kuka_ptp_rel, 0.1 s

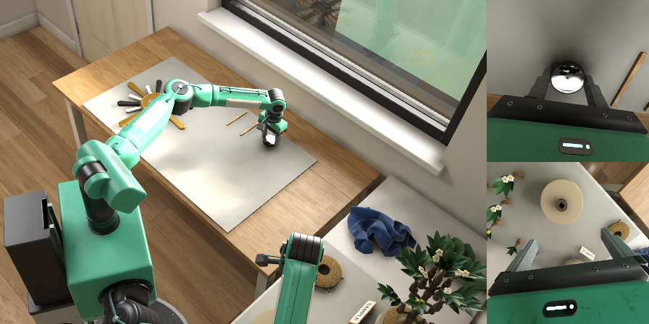R joints 118 57 -88 112 -66 107 -108, 478 -281 1111, 1 0 -100, 22 98 1, 110. L joints 91 47 -105 55 99 -78 35, 727 500 812, 1 0 -100, -46 89 -1, 57. Torso joints 532. Base. Camera 101 -810 2317, 24 61 -75, 95 -30 6

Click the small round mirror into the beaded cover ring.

L: PTP_REL {A1 0.36, A2 0.09, A3 0.13, A4 0.15, A5 -0.06, A6 -0.43, A7 0.08}
L: GRIP(45.0)
